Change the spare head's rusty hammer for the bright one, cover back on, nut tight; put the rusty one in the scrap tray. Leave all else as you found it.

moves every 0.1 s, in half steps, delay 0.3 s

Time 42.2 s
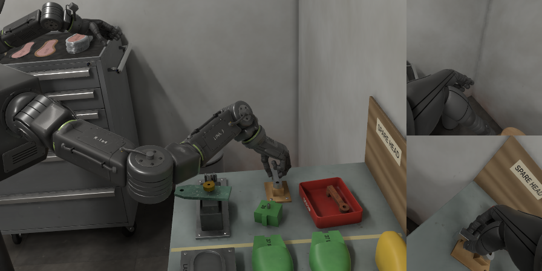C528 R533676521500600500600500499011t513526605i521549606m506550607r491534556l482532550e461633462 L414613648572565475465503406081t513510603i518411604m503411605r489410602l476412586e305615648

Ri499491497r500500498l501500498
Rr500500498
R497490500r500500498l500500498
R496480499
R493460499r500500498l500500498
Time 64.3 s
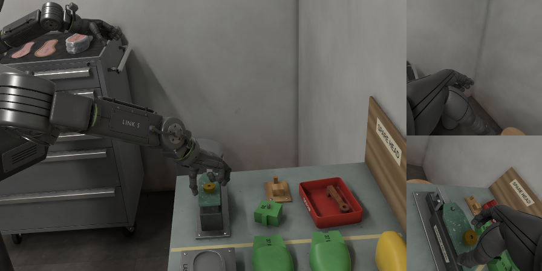C528 R490660487500600500587500549059t513504605i520575605m505575605r492534556l482533550e418578437 L414613648572565475465503406081t513510603i518411604m503411605r489410602l476412586e305615648

R497500503501448499500t499504500i500495500m500495500
R497500503501470499500i500495500m500495500
R499498501t500504500i500495500m500495500
Rt500504500i500495500m500495500
Rt500504500i500495500m500495500
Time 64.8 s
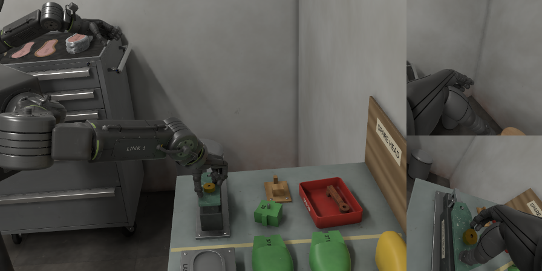C528 R491660487500600500562500579046t513509605i520567605m505567605r492534556l482533550e418594430 L414613648572565475465503406081t513510603i518411604m503411605r489410602l476412586e305615648

Rt500504500i500495500m500495500
Rt500505500i500495500m500495500
Rt500505500i500494500m500495500
Rt500505500i500494500m500495500
Rt500505500i500499500m500495500
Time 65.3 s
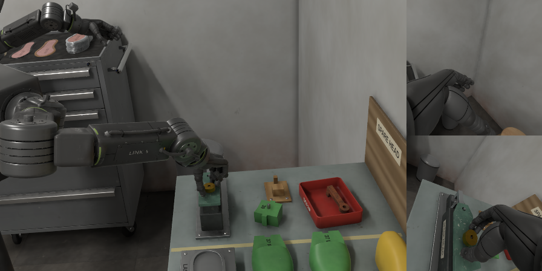C528 R491660487500600500557500582033t512514605i520560605m505560605r492534556l482533550e418595430 L414613648572565475465503406081t513510603i518411604m503411605r489410602l476412586e305615648

Rt500506500m500500499
R496500499500506500500t500504499i499495499m500497499
R497500497499534501500t501512496i499490497m500493497r500500498l500500499
R499500496499564501500t502517494i498487496m499489496l500500498
R497500497500578500500t502517495r500500497l501500498e508374562
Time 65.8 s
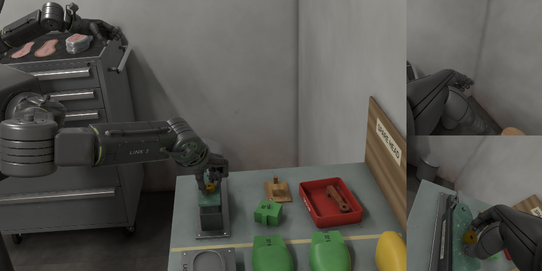C528 R491660488501600500558500582023t513520605i520556606m505555606r492534556l482533550e418595430 L414614648572565475465503406081t513510603i518411604m503411605r489410602l476412586e305615648

R494500500501578499500t502519494i497486496m499490496l501500498e511402554
R493500504503576500500t502521493i497484495m500491496r500500498l501500498
R494500503503584500500t504521493r500500498l500500498
R497498500501592499500r500500498l500500498
R499498501500598497500m500489496r500500498l500500498
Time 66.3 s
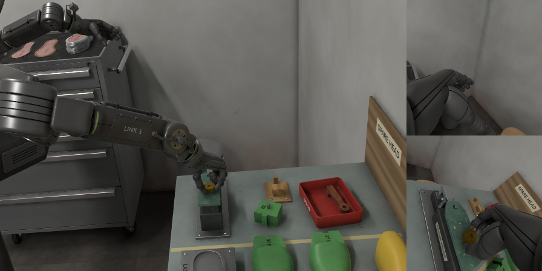C528 R491661487500600499585501553018t511523604i520556606m504553605r492534553l483533548e419579437 L414614648572565475465503406081t513510603i518411604m503411605r489410602l476412586e305615648

R499498501499600496500
R499500501499602496500t507520493r500500498l500501498e571528518
R499500501499602499500e580502539
R499500501499600499500e583478559
R499500501499588499500t508521493r500501499l500501499e573470563
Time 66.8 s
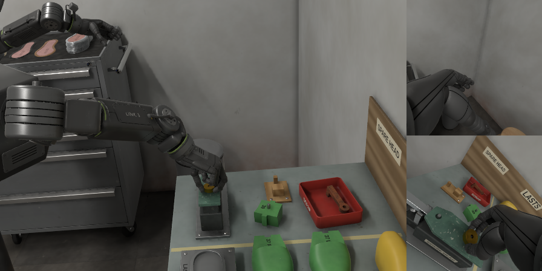C528 R490661487499600500600501491018t509524604i520555606m505553605r492533550l482533545e424584436 L414613648572565475465503406081t513510603i518411604m503411605r489410602l476412586e305615648

R497500500499558499500
R497500500500530500500t511522492
hold
Rt513522492r499501499l500501500
hold
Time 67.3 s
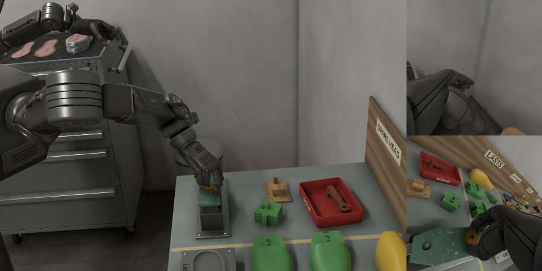C528 R491661487500600500574499432018t507523604i520553605m505553605r492534548l482534543e438581446 L414614648572565475465503406081t513510603i518411604m503411605r489410602l476412586e305615648

Rt511519494i498488496m500491496
R499498501500494500500t504508499i499495499m500496499e497484508
R499496501500484500500t499500500i500501500m500501500r501499501l500499500e489468514
R499494501500472500500t500499500
R497490500500466500500t500499500i500502500m500502500
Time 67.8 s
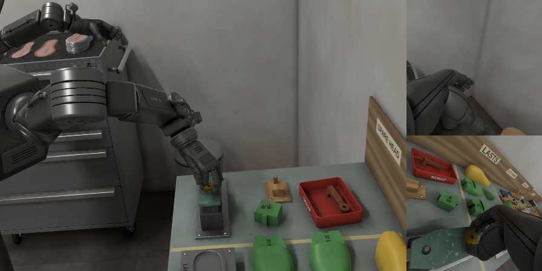C528 R490661487500600500571500429018t508523604i520554606m505553605r491535547l482535543e439581447 L414613648572565475465503406081t513510603i518411604m503411605r489410602l476412586e305615648

R499478499500470497500t501498500i500502500m500502500
R500460497499480493500t501496500i500504500m500504500
R504444496493482482500t503490500i500510500m500510500r499500503l501498502
R510434496489476469500t504487500i500513499m500514500r500499503l501499504e455480488
R520432492483470457500t504491501r500499503
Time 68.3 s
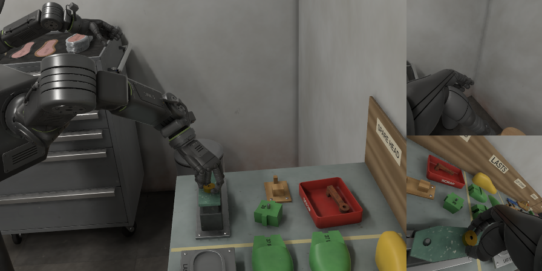C528 R491659487500600500582500443023t507520604i520556606m505556605r492534548l482534543e434575448 L414613648572565475465503406081t513510603i518411604m503411605r489410602l476412586e305615648

R528436486481468452500r500500504l500500503
R537440483481466452500t501499500i500502500
R543446481481466452500t501500500
R543450481482468453500r500500502l500500501
R538456482485472456500l500500501
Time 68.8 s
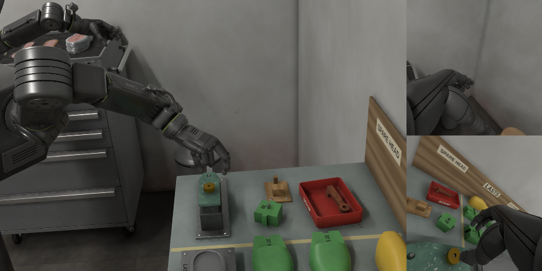C528 R495646486523597493588476460049t512508605i520570605m505570605r492533552l482533547e425571445 L414613648572565475465503406081t513510603i518411604m503411605r489410602l476412586e305615648

R527470487489480469500l500500501
R513484493l500500501
Rl500500501
hold
R499498499
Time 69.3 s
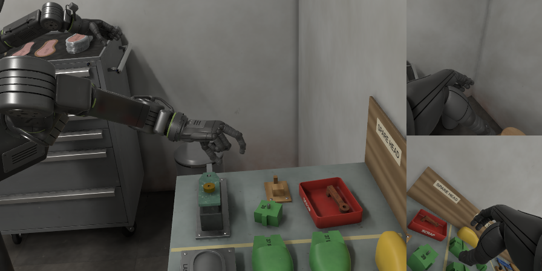C528 R504636482554584490582445483050t513508605i520571605m505571605r492533555l482533549e419573441 L414613648572565475465503406081t513510603i518411604m503411605r489410602l476412586e305615648

hold
hold
hold
hold
hold
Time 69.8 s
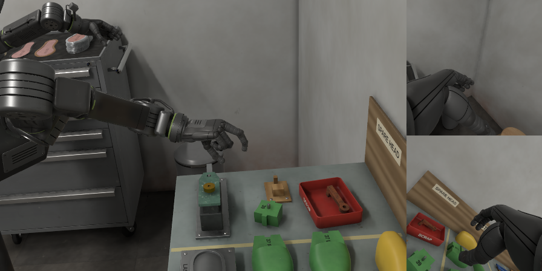C528 R505635482556582490581443486050t513508605i520570605m505571605r492533555l482533549e419574440 L414613648572565475465503406081t513510603i518411604m503411605r489410602l476412586e305615648

hold
hold
hold
hold
hold
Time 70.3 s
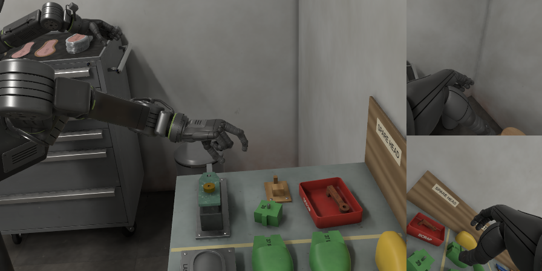C528 R505635482556582490581443485050t513508605i520570605m505571605r492533555l482533549e419574440 L414613648572565475465503406081t513510603i518411604m503411605r489410602l476412586e305615648

done
